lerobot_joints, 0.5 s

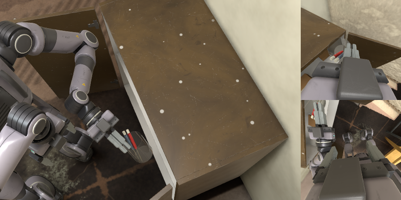R joints 111 -2 -84 88 -69 96 -88, 335 66 1017, 0 0 -100, 0 -100 0, 94. L joints 11 40 -37 135 -9 -62 49, 461 170 874, 92 -18 -34, -20 -98 -1, 6. Torso joints 298. Camera 698 26 1840, -24 31 -92, 86 50 -5
{"right_j1.pos": 111.3, "right_j2.pos": -2.1, "right_j3.pos": -83.7, "right_j4.pos": 87.5, "right_j5.pos": -68.8, "right_j6.pos": 96.0, "right_j7.pos": -88.1, "right_grip.pos": 100, "left_j1.pos": 11.3, "left_j2.pos": 39.6, "left_j3.pos": -37.5, "left_j4.pos": 135.3, "left_j5.pos": -9.2, "left_j6.pos": -61.7, "left_j7.pos": 49.2, "left_grip.pos": 6, "t1.pos": 298.1}

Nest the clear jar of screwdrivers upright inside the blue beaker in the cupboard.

{"right_j1.pos": 111.9, "right_j2.pos": -2.1, "right_j3.pos": -83.3, "right_j4.pos": 87.1, "right_j5.pos": -68.4, "right_j6.pos": 96.4, "right_j7.pos": -88.3, "right_grip.pos": 100, "left_j1.pos": 12.0, "left_j2.pos": 39.6, "left_j3.pos": -37.3, "left_j4.pos": 135.9, "left_j5.pos": -8.4, "left_j6.pos": -62.8, "left_j7.pos": 48.8, "left_grip.pos": 5, "t1.pos": 246.7}
